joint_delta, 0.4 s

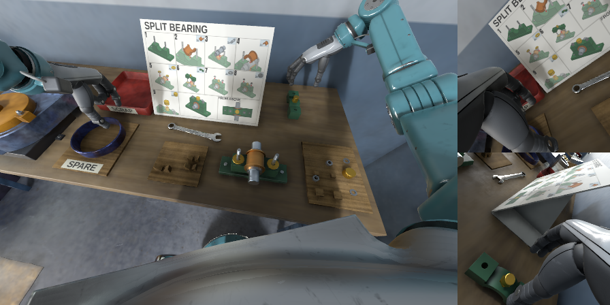R joints 79 42 -34 51 85 -97 -67, 596 -379 120, -1 -2 -100, 36 93 -2, 72, tips 16 4 127, 21 88 126, 4 93 125. L joints 99 60 -75 124 69 -79 53, 496 216 180, 0 0 -100, -98 21 0, 40, tips 16 -9 124, 15 -84 126, 6 -43 74. Torso joints 259. Base. Camera 155 -14 449, 52 -11 -85, -20 -98 0

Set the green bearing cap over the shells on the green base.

R472495502491497522475483t500507498i500492500m500488500 L500500500500500500500499t500500500i500500500m500500500 B500500500
